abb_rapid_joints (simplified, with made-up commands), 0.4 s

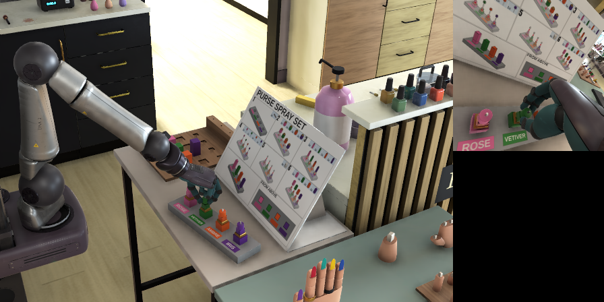R joints 44 8 21 125 31 8 -35, 467 -137 85, 9 4 -100, 95 -31 7, 9, tips 15 36 124, 25 60 125, 6 61 125, -10 43 56, -22 42 51. Torso joints 558. Base. Camera -84 -1344 1033, 39 76 -51, 89 -45 1
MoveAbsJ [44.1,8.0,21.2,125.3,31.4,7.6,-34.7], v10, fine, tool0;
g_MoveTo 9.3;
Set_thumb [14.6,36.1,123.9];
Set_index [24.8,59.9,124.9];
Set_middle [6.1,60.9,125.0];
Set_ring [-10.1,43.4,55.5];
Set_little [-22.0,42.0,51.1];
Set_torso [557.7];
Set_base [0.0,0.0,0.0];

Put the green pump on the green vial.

MoveAbsJ [4.8,7.3,-16.2,126.0,3.3,5.9,4.9], v400, fine, tool0;
g_MoveTo 0.0;
Set_thumb [18.6,52.1,117.9];
Set_index [22.0,48.0,120.4];
Set_middle [6.0,55.3,122.9];
Set_ring [-10.2,43.7,55.2];
Set_little [-21.6,42.0,51.3];
Set_base [-0.1,0.0,0.0];
